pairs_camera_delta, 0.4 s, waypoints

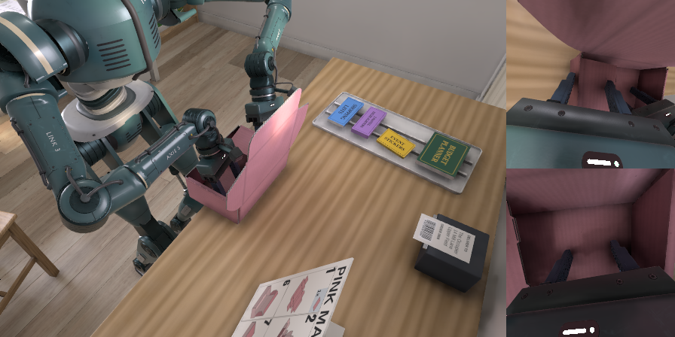R -58 47 931, 31 73 60, -43 68 -60, 69. L 46 -64 950, 15 94 30, -64 32 -70, 55. Base. Camera 744, 0 -66 -75

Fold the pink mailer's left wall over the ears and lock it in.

R: position x=+0 y=+11 z=+7 rotation rx=+0.3 ry=+0.0 rz=+0.6 grip=+1 | L: position x=+5 y=+14 z=+6 rotation rx=+6.4 ry=+5.1 rz=-13.9 grip=-5 | base forward=+0 left=+0 turn_left=+0.0
